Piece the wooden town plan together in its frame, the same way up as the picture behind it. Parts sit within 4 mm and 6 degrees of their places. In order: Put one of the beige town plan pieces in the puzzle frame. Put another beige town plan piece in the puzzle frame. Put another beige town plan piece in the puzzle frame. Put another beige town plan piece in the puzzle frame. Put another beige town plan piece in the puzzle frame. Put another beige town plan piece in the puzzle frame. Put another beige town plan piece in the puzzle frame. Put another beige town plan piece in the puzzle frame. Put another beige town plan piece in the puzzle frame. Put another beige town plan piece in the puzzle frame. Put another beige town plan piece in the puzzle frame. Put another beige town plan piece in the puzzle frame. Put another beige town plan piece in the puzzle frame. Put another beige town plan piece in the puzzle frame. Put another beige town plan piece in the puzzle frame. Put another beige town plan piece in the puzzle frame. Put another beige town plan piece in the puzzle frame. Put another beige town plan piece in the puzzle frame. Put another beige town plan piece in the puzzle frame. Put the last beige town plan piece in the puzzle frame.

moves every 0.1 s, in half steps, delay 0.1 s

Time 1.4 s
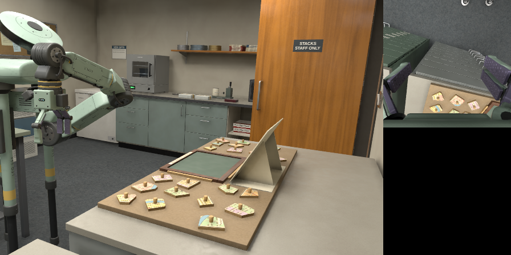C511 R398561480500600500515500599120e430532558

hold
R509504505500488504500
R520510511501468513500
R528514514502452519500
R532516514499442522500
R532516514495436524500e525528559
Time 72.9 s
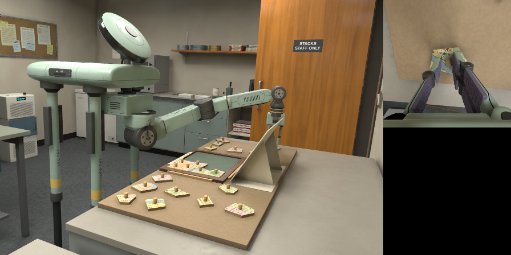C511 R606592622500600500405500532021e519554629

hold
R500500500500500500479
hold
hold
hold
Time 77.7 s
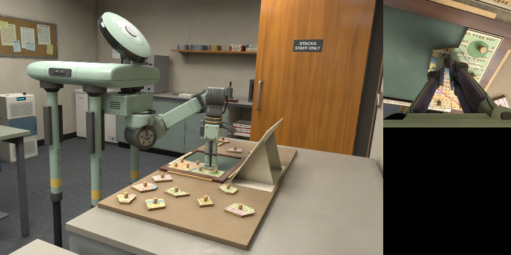C511 R523591532500600500478500402008e519542622

hold
R500502500
hold
hold
R498500501500498500500
hold
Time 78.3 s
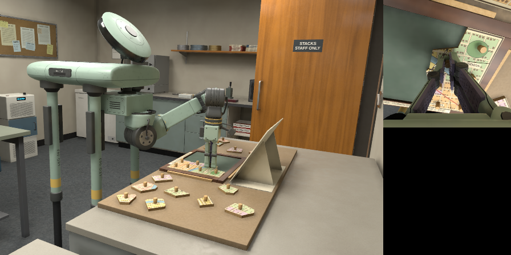C511 R522591532500600500478500402008e519542621

hold
hold
R499500498500500500511
hold
R500500500
hold
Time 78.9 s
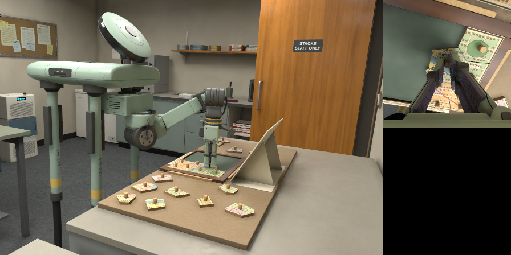C511 R522591532500600500479500402013e519542621

hold
hold
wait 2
R501476502500500500515
R500454509
R503454543500498500500
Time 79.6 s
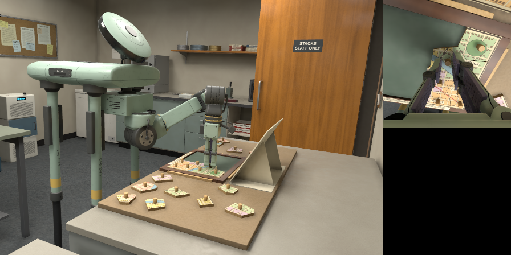C511 R522586532500600500479500402026e518540622

R508464581
R510480604500498500500
R511494610
R510500615501498502500
R510500617501496502500e413520582
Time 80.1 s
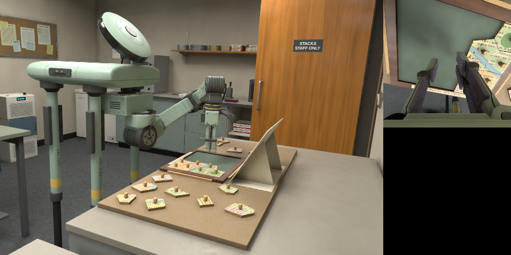C511 R524581559500600499481499402034e503548643

R510500619e390496575
R510500615503498501500e392492561
R511502616503498501500e392494552
R510502613502498499500e396492538
R509500607502498499500e407496529
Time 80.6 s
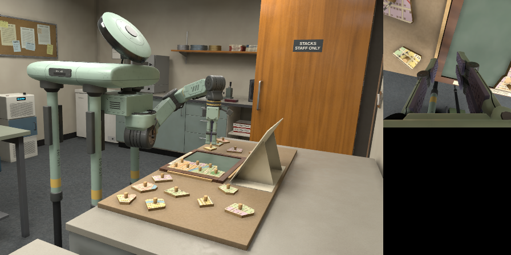C511 R527581591500600499483499401034e473547659

R508500596502498499500e432506519
R508500576503498501500e448500512
R505500553e456482501
R502500528502498499500e472484498
hold
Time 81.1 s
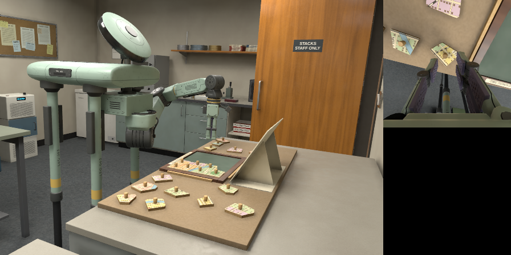C511 R528581609500600500485500401034e460547662

hold
hold
R502514499500500500487
R503530501
R501542502
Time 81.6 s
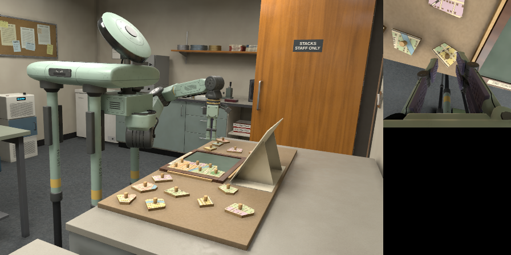C511 R528585609500600500485500401029e459547662

R500542500
R500532500
R500522500
R500512500
hold
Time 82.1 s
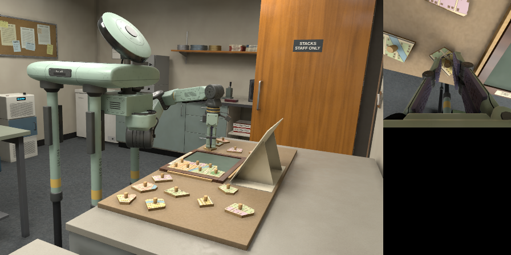C511 R528592609500600500485500401021e459551663

hold
R500500500500500500479
hold
hold
hold
hold
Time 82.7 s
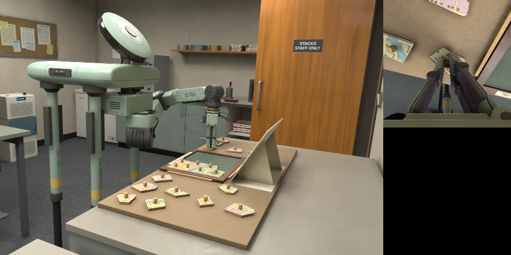C511 R528592609500600500485500401009e459551664

hold
hold
hold
hold
hold
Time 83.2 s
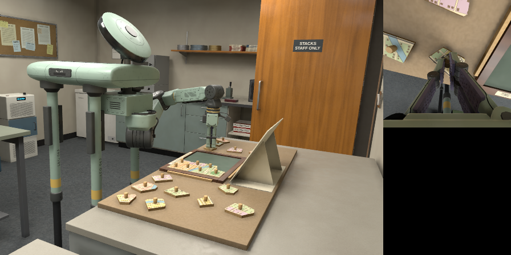C511 R528592609500600500485500401008e459551664

R500480500
R501462497500502500500
R501454479500516500500
R502458457500534500500
R505470440500548500500
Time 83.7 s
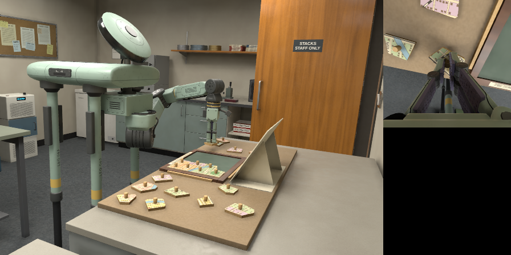C511 R528584606500600500477500403008e460548662

R505486431500558500500
R505494427500566500500
R505498427500570500500e571502477
R507500426500576500500e557482471
R505500427500578500500e558486468
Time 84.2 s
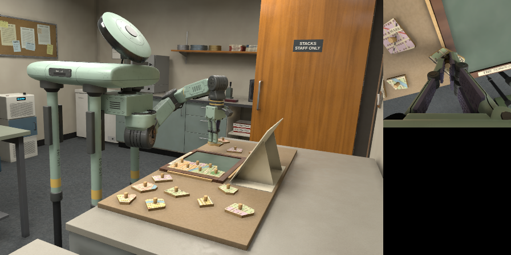C511 R530581585500600501421501439008e481546656

R505500427498580501500e571508468
R506500429498582501500
R505500427498584501500e572508457
R504500425499582498500e555488454
R504500425499582498500e558494450
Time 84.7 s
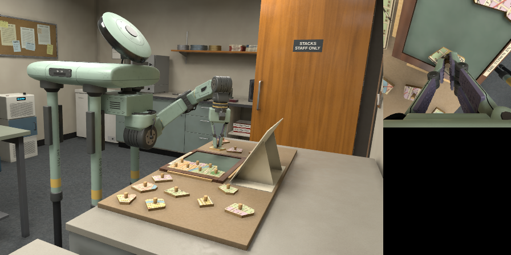C511 R532581567500600500400500505008e497547648

R506500429500580500500e565510447
R506502429498578501500e565516442
R505502427498574501500e545492445
R505500427499570498500e540484441
R505502427499564498500e545498436
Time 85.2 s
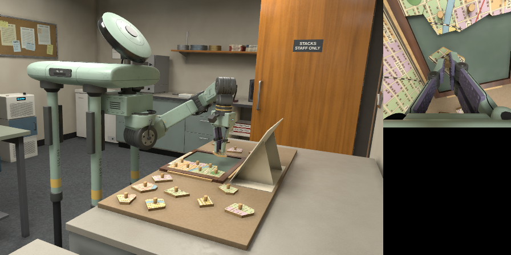C511 R533581547500600500429500571008e513547633

R505510427498556501500e547512436
R503518432498546501500
R503528454499528498500
R501532484
R501522497
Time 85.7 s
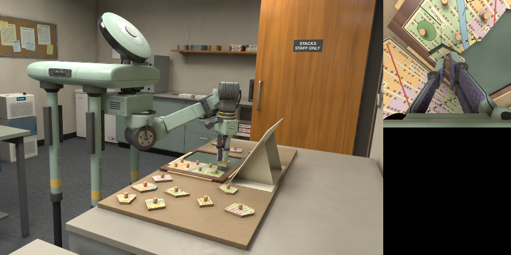C511 R534586531500600501463500593008e524548617

R500506500
R500502500500500500500
hold
hold
R499502498500502500500
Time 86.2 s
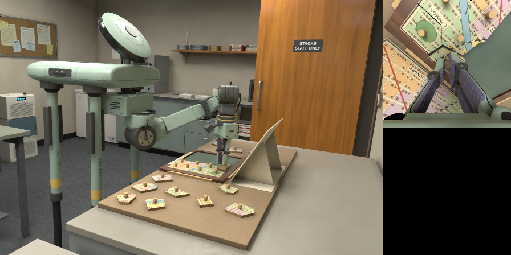C511 R534588530500600500463500593008e525550617

R499504498500504500500
R499508498
R500510500
R497510499
R497508499
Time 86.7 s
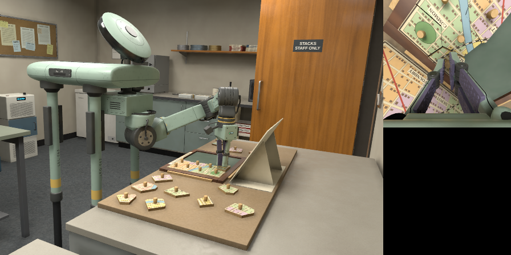C511 R534590530500600500465500594008e525551617

R499506498
R499504498
R499502498
hold
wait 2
R500500500500500500511
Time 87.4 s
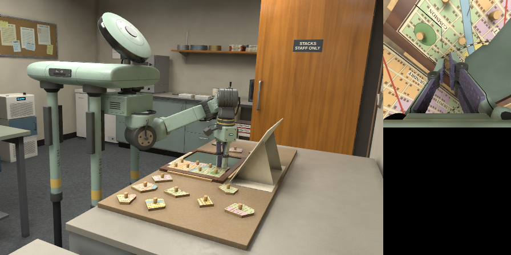C511 R534591530500600500465500594008e525551617

hold
hold
hold
hold
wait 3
R500478500500498500515
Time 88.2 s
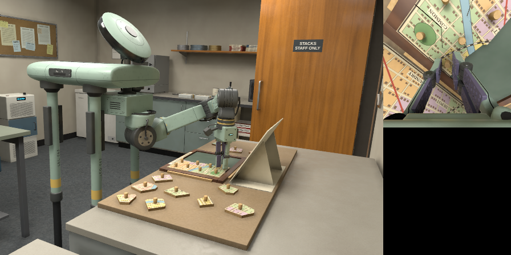C511 R534591530500600500465500594019e525551617

R494458496500494500500
R465454483500478500500
R434464469500462500500
R414478459500452500500
R402490454501446502500e495452458
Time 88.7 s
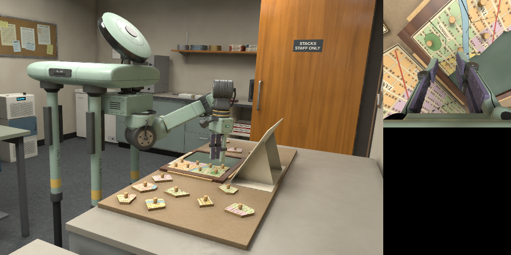C511 R527583526501600500450500587034e524544614

R399498451501442502500e513480443
R402502454500440500500e526504430
R402502454498438501500e528512420
R402500452498438501500e525510413
R406500456499440503500e512498414
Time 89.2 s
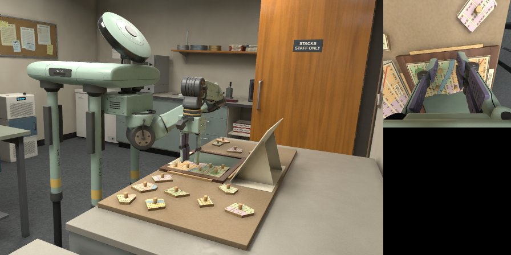C511 R500581513501600500412501548034e527538597

R417500460499444503500e507498417
R436500468498450501500e508508428
R454500478498460501500e503504450
R477500489501476502500e498498477
hold
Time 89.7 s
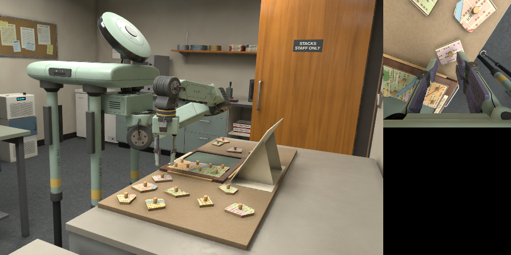C511 R480581503501600500400501501034e529538577

R500500500
R500500500498500501500
hold
R500502500500500500487
R500516500
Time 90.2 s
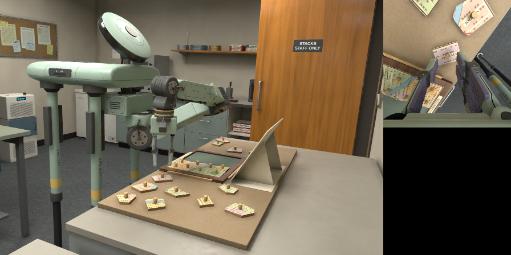C511 R479581503500600500400500497034e529538576

R500530500
R502540499
R502542499
R500534500
R500522500
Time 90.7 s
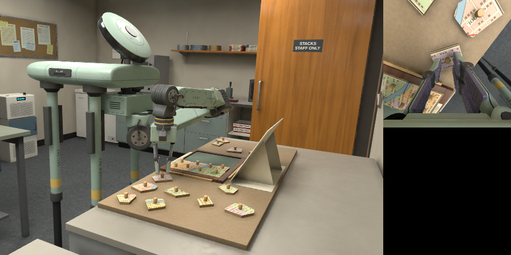C511 R480589503500600500400500497021e530540576

R500510500
hold
hold
R500500500500500500479
hold
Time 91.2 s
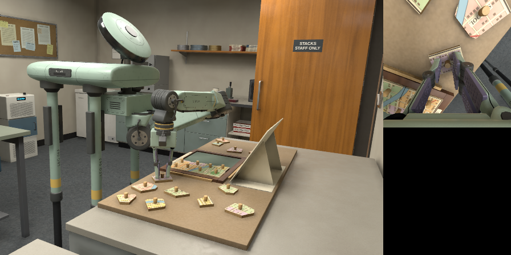C511 R480592503500600500400500497020e531541576

hold
hold
hold
hold
hold
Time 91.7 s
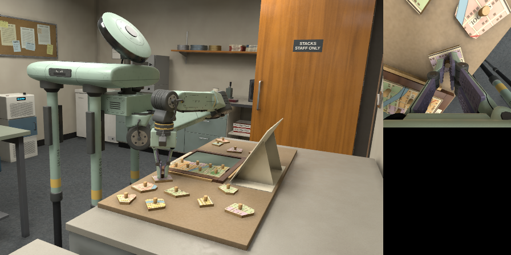C511 R480592503500600500400500497009e531541576

hold
hold
hold
R500482500
R502464504500504500500
R506456517500518500500
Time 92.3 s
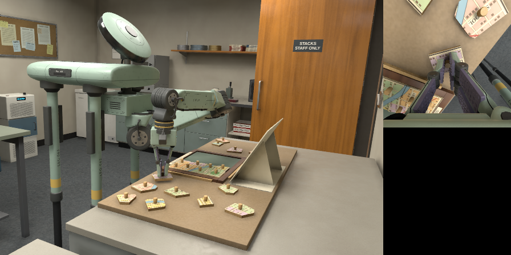C511 R480588503500600500400500498008e530540577

R513458532500534500500
R520470546500548500500
R523484553502558499500
R525494557502568499500e509530551
R526498559502574499500e495506573
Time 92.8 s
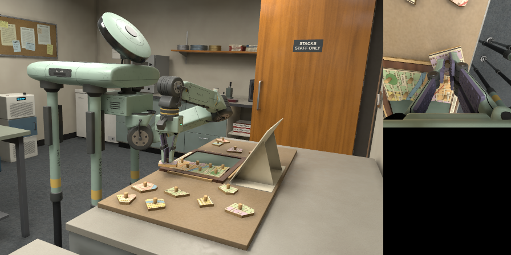C511 R485581515500600499410500544008e533548587

R526498559502578499500e487498579
R525500557502580499500e483498581
R525502557503580501500e477496582
R523500558501584502500e469494588
R523500558500584500500e471506578
